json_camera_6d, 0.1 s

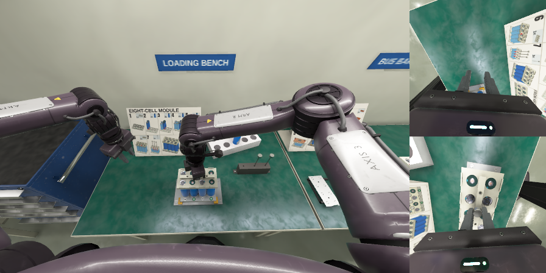R -34 167 597, 0 66 75, 25 73 -64, 19. L -335 89 601, 0 66 75, 32 -71 62, 31. Base. Camera 737, 0 -66 -75
{"right": {"position": [-0.034, 0.167, 0.597], "rotation": [0.969, -0.185, 0.164, 0.247, 0.728, -0.640], "gripper": 0.019}, "left": {"position": [-0.335, 0.089, 0.601], "rotation": [-0.947, -0.241, 0.214, 0.323, -0.711, 0.625], "gripper": 0.031}, "base": [0.000, 0.000, 0.000]}

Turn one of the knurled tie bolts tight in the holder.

{"right": {"position": [-0.034, 0.167, 0.597], "rotation": [0.976, 0.165, -0.145, -0.219, 0.732, -0.645], "gripper": 0.000}, "left": {"position": [-0.335, 0.089, 0.601], "rotation": [-0.947, -0.241, 0.215, 0.323, -0.711, 0.625], "gripper": 0.031}, "base": [0.000, 0.000, 0.000]}
